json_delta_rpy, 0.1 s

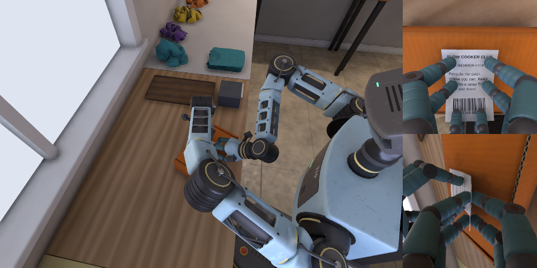R 438 -11 110, 77 -2 -64, -64 2 -77, 0, tips 19 -4 130, 19 7 130, -19 6 131, -19 -6 130. L 505 -16 98, 0 0 -100, -5 -100 0, 35, tips 19 26 131, 19 -25 131, -19 -25 131, -19 26 131. Base. Camera 254 394 846, 30 -49 -82, -85 -52 -1

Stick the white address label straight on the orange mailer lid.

{"left": {"position": {"x": 0.1, "y": 0.4, "z": -1.8}}}
